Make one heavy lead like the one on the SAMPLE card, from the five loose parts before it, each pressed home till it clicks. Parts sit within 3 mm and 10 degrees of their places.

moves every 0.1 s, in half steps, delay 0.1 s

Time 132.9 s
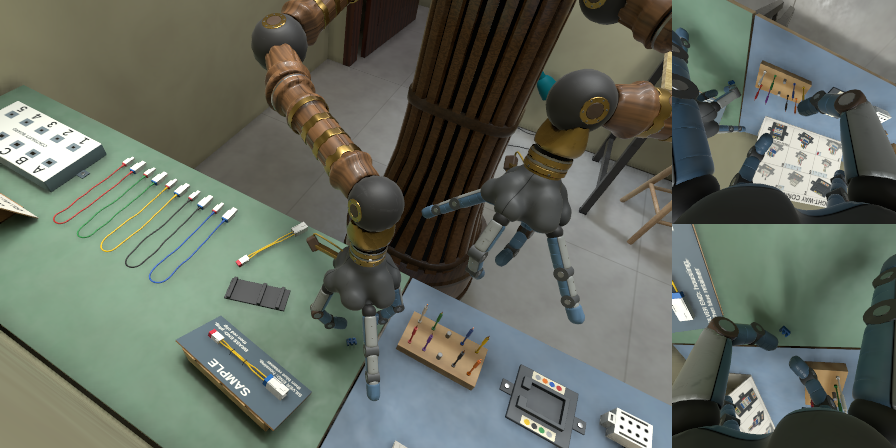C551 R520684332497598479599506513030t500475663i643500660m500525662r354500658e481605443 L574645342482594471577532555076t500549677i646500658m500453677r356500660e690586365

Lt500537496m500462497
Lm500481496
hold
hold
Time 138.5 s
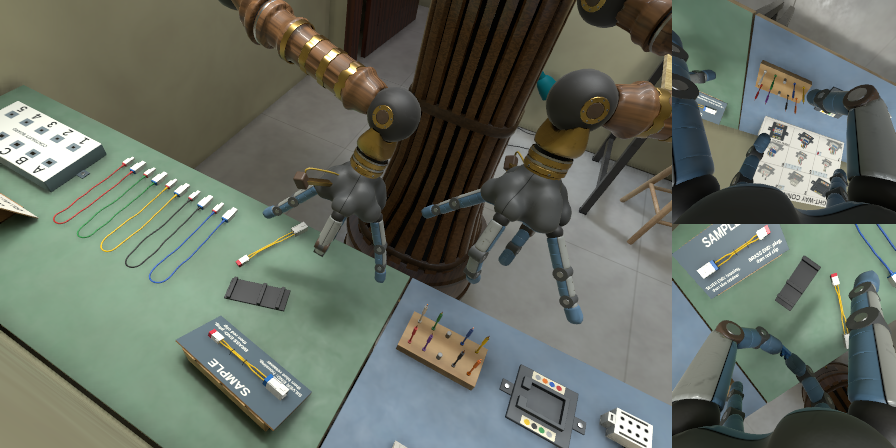C551 R504663365464591477528534590015t500483662i624500674m500517661r378500675e460580458 L574645341482594471577532555079t500555679i646500658m500456679r358500661e690586365

R475498563513458531500 Lt500496499i499500501m500510498r497500497
R475498563514460533500e491456515 Lt500499500i500500499m500501500r496500496
R477498564514460533500e498454510 Lt500498500m500502500r496500496
R477498564514460533500t500504497m500497499e497454512 Lt500490498i498500502m500509497r498500498
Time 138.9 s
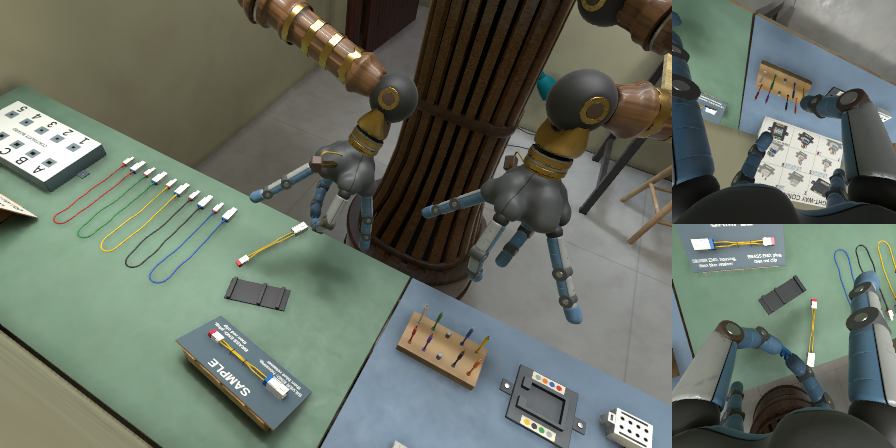C551 R498662380451581469484526595015t500483662i624500674m500517661r378500675e456568464 L574645341482594471577532555065t500545678i644500659m500461678r359500662e690585365

R475500565514460533500e497458514 Lt500499501i503500497m500497501r495500496
R476504560512462534500 Lt500501501r497500497
R477516558510464533500 Li505500496r495500496
R481544547504472531500m500495497 Li503500497r495500496
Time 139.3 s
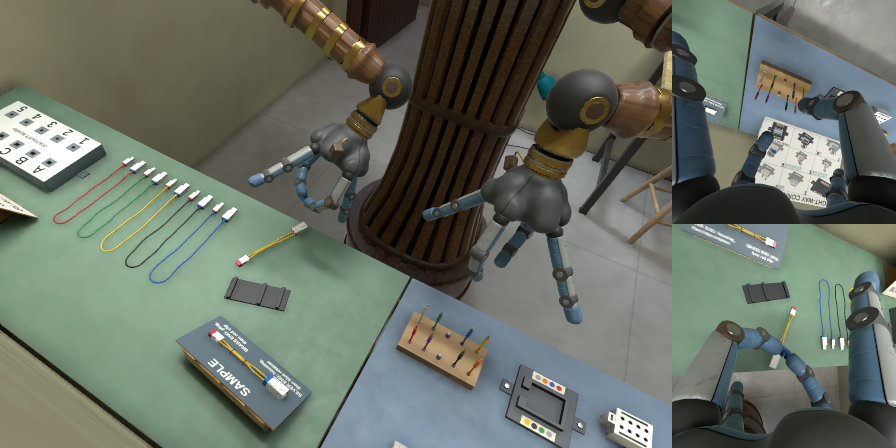C551 R492663393442571460451509587015t500484661i624500674m500518662r378500675e456560467 L574645342482594471577532555063t500542679i642500661m500459679r359500662e690586365

R485572532499480529500 Li504500496
R488590512492490527500 Li502500498r497500497
R483594496485498526500 Li501500499
R479582487483502522500
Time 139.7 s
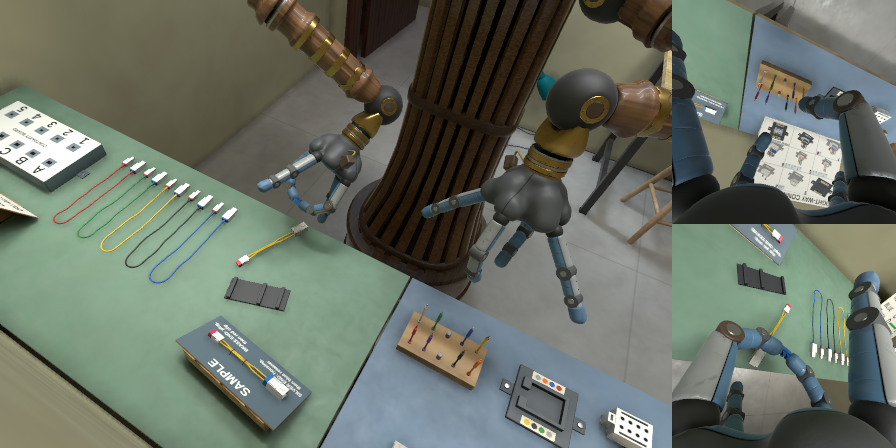C551 R488679397434556450439500579015t500484661i624500674m500518662r378500675e461575457 L574645342482594471577532555065t500542679i646500657m500458679r354500658e690585365

R479562485483502522500
R480542489486500517500
R483530492489500511500t500502499m500494497
R490514496494500507500
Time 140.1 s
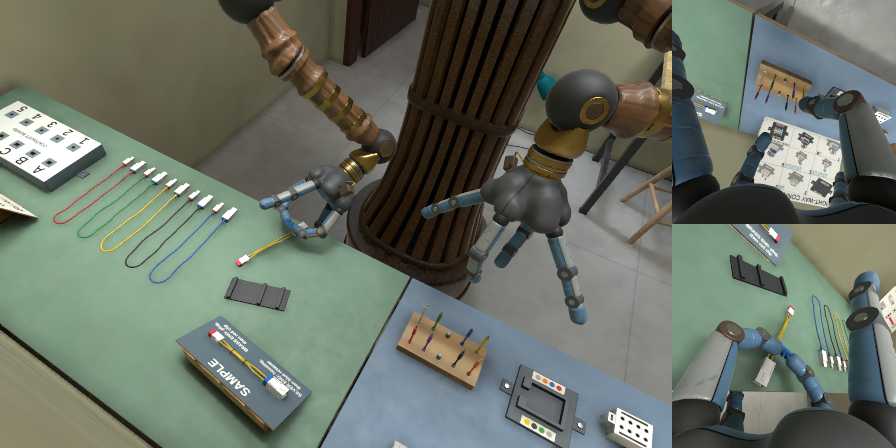C551 R484690394427541445440499580015t500484661i624500674m500518662r378500675e466587452 L574645341482594471577532555065t500542679i646500657m500458679r354500657e690585365

hold
R501500502
hold
hold
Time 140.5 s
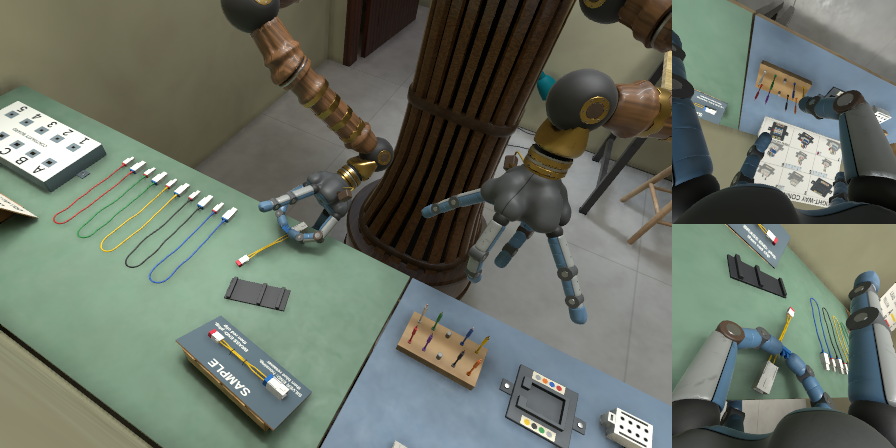C551 R483692393426537444440500580014t500483662i624500674m500517663r378500675e467590451 L574645342482594471577532555065t500542679i646500657m500458679r354500657e690585365

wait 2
R501502502
R501504502
R503508503
R503512503
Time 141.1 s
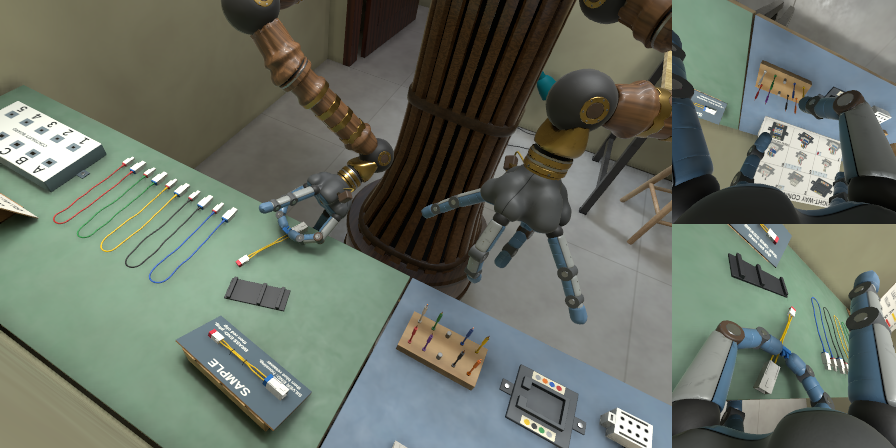C551 R483693393426537444440500580014t500483662i624500674m500517663r378500675e467591451 L574645342482594471577532555065t500542679i646500657m500458679r354500657e690585365

R502512504
R499510503m500494496
R499508503
R499506503
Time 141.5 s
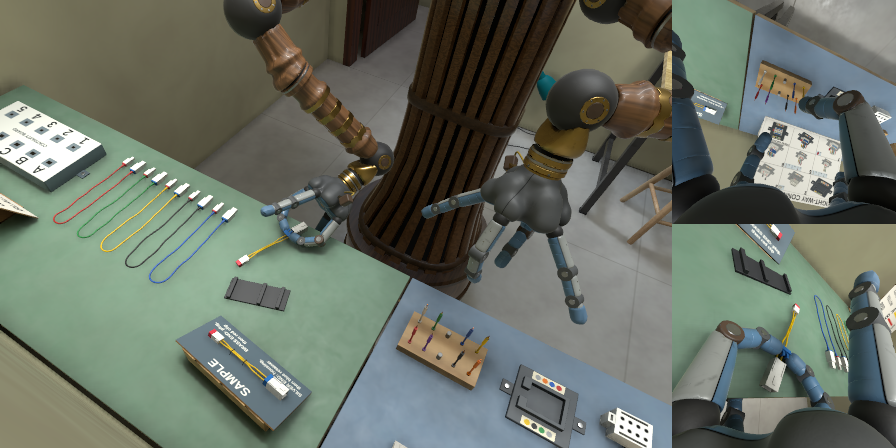C551 R484696393426537444440500580014t500483662i624500674m500517663r378500675e468593451 L574645342482594471577532555065t500542679i646500657m500458679r354500657e690585365

hold
hold
hold
Rt500501500i503500498m500497498
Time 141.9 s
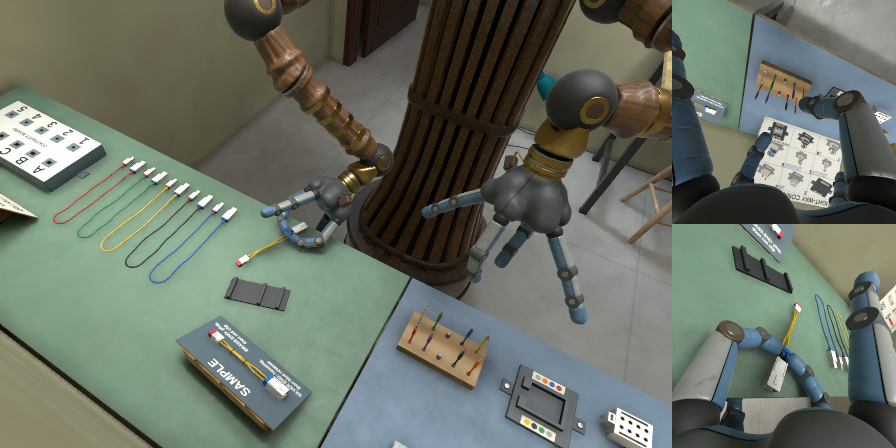C551 R483696393426537444440500580014t500483662i624500674m500517663r378500675e468593451 L574645342482594471577532555065t500542679i646500657m500458679r354500657e690585365

Rt500500499i501500500m500499500
Rt500499500m500501500
Rt500499500m500502500
Rt500498500i500500501m500503500
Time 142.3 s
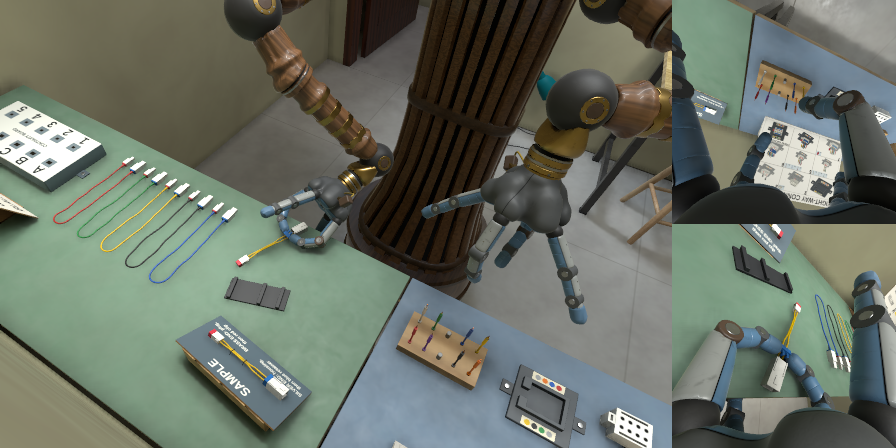C551 R483696393426537444440500580017t500482662i624500674m500519663r378500675e468593451 L574645342482594471577532555065t500542679i646500657m500458679r354500657e690585365

Rt500497500i500500501m500503500r498500499
Rt500495500i512500492m500505500r488500492
Ri517500488r482500488
Ri513500491r483500488
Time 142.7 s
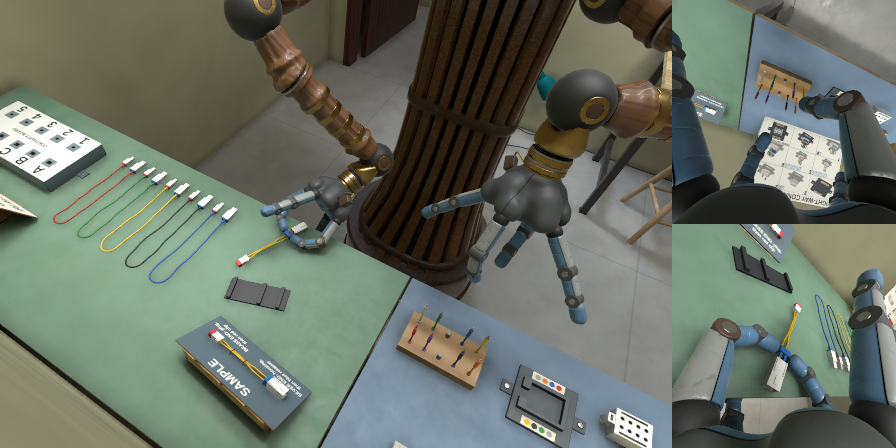C551 R483696393426537444440500580027t500477662i631500670m500523663r368500669e468593451 L574645342482594471577532555065t500542679i646500657m500458679r354500657e690585365

Rr488500491
Rt500499500i505500496r493500494
Ri506500494
Ri507500494
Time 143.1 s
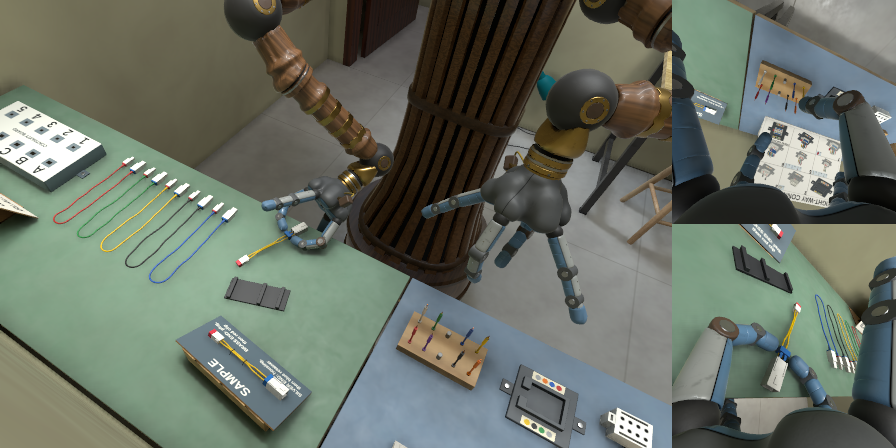C551 R483696393426537444440500580029t500476662i639500663m500524663r356500659e468593451 L574645342482594471577532555065t500542679i646500657m500458679r354500657e690585365

Rr499500499
Rr499500499
R501486502499500498500
R502466504501500497500r498500498
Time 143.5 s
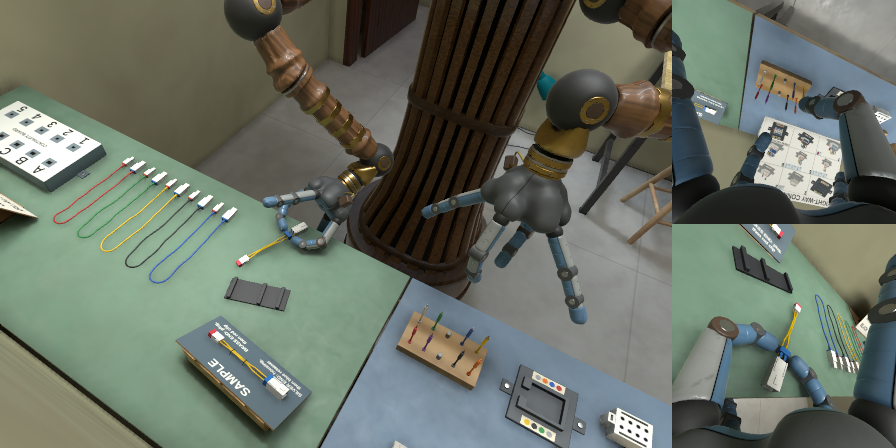C551 R484696393426537444440500580029t500476662i646500658m500524663r356500659e468593451 L574645342482594471577532555065t500542679i646500657m500458679r354500657e690585365

R502444506507500491500 L489500511
R508430509516500480500 L473502523
R508416509519500474500 L448504537503500501500
R502406504521500472500 L426508551505500502500e427512477
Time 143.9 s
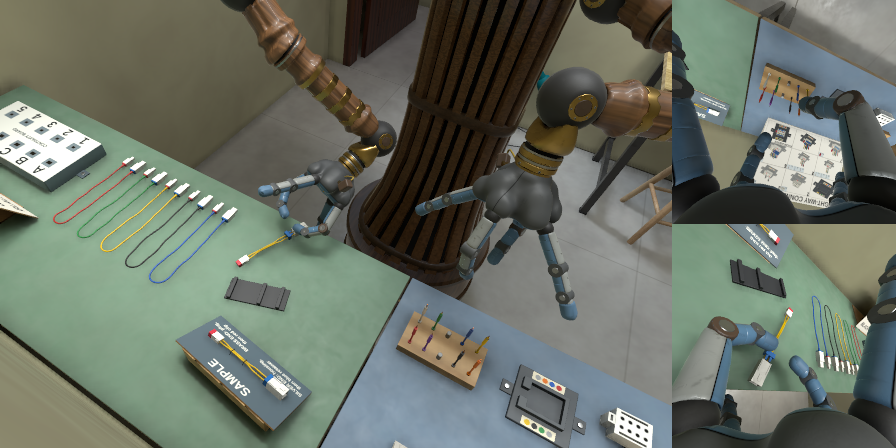C551 R485682395432552448439499580029t500476662i646500658m500524663r356500659e461575457 L568646346482594471577532556065t500542679i646500657m500458679r354500657e684587363

R489400500519502472500 L414512558505500502500e415508475
R474400500514506472500 L411512562503502503500e406514479
R452414510508512473500 L413510561503502503500e406518483
R430432523501518471500 L413510561503500503500e409510486
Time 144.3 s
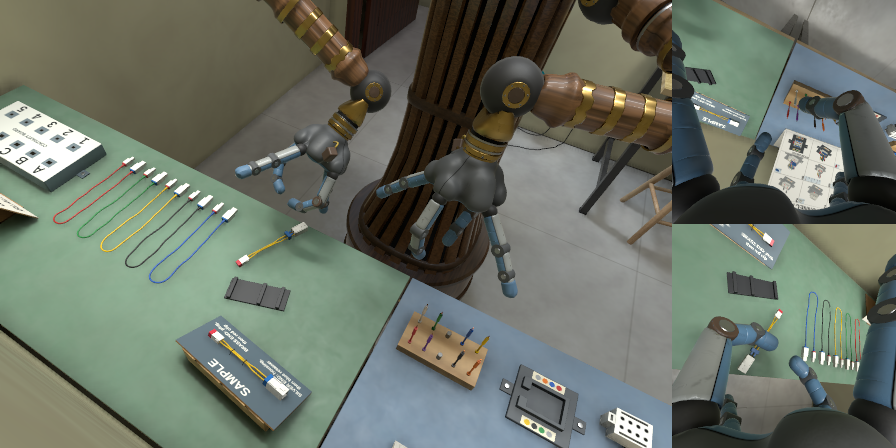C551 R480662396442570458443503582029t500476663i646500658m500524663r356500659e453551474 L549649358480595475577531556065t500542679i646500657m500458679r354500657e665589359

R415454534496524471500 L413512561506500504500e405516492
R408468539495528472500 L411510562e409518495
R407478542494530475500e451516619 L413512561503502503500e407516501
R408480544492530475500e450542621 L415512560504502505500e406514505
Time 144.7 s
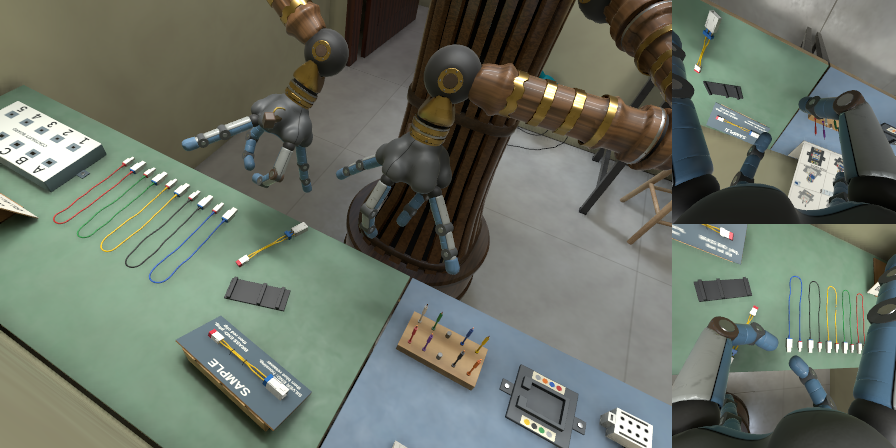C551 R461655404450580466463515592029t500476663i646500658m500524663r356500659e443546500 L529652371479595478576530557065t500542679i646500657m500458679r354500657e644591358

R406480544492530475500e463530613 L414512558506502504500e409516511
R408480544492530475500 L415510560506502504500e409518515
R409480541492530477500 L417512559e409512517
R410480543492528477500 L418512557504500505500e409510521
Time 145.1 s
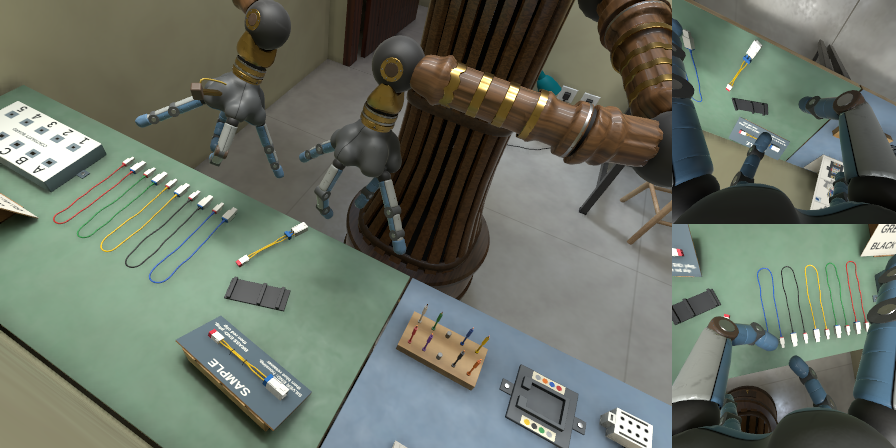C551 R443652412458586471486525596029t500476662i646500658m500524663r356500659e438549519 L512655383477596482576529558065t500542679i646500657m500458679r354500657e629593359

R410480543492528475500 L418518557506500504500
R409478541492530475500 L419526556505502502500
R415482540492528477500e497516554 L434550545507502495500
R422482537494526481500e498514540 L454576530509500490500
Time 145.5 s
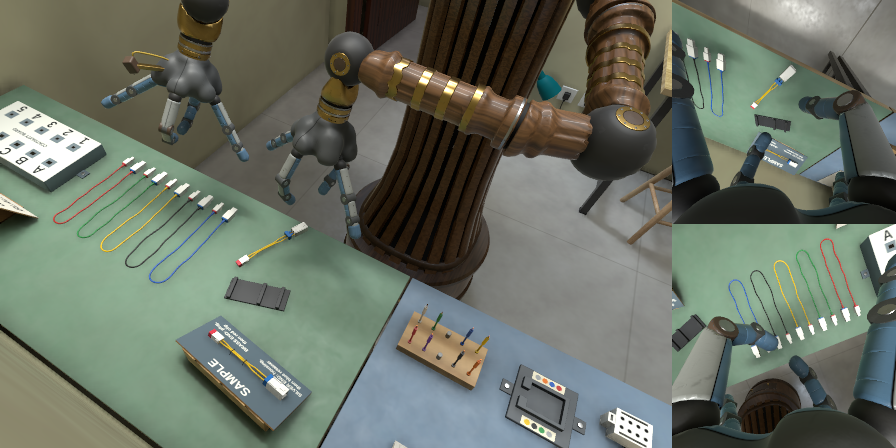C551 R421648422470592475515531594029t500476662i646500658m500524663r356500659e437552540 L492662396479597487577525559065t500542679i646500657m500458679r354500657e605598367

R436484529495522483500e498516531 L476588515509500485500
R453488522495516487500 L493588505509500485500
R473490514497510493500 L502574499508500488500
R491494508 L504556500504500490500e479522518
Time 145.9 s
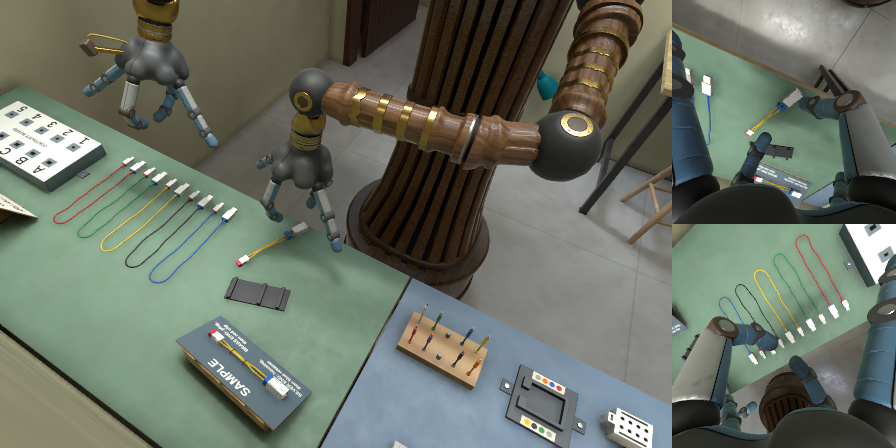C551 R410645428477594475530531590029t500476662i646500658m500524663r356500659e437555547 L489681398490599494579512560065t500542679i646500657m500458679r354500657e596607373

L504534500501500493500
L503512501
hold
hold
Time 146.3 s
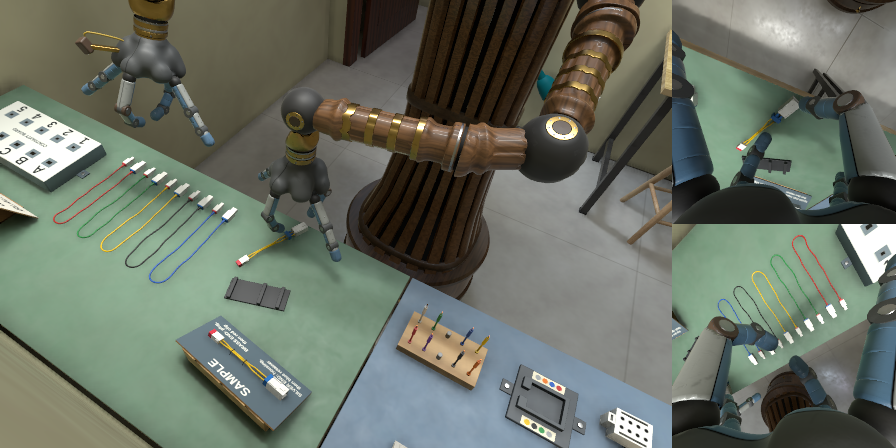C551 R409645428477594475531531590029t500476662i646500658m500524663r356500659e437554547 L489686398493600494579509560065t500542679i646500657m500458679r354500657e594608374

hold
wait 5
R506496498 L504498498
L506498498
hold
